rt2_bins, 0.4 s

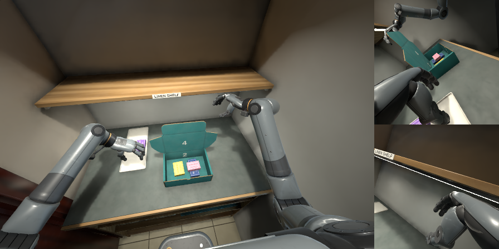R 625 -242 1126, 34 45 -83, 85 23 47, 52, tips 17 13 123, 27 81 125, 6 81 125, -16 81 121. L 504 220 950, 0 -4 -100, -1 100 -4, 68, tips 17 -4 124, 27 -88 125, 6 -88 125, -16 -90 121. Base. Camera 131 -10 1524, 71 -9 -70, -13 -99 0

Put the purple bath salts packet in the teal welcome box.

0 128 128 128 128 128 128 117 128 128 128 128 128 128 128 128 128 128 128 128 210 131 115 128 128 128 73 128 128 128 128 127 128 128 127 128 128 128 128 128 128 128
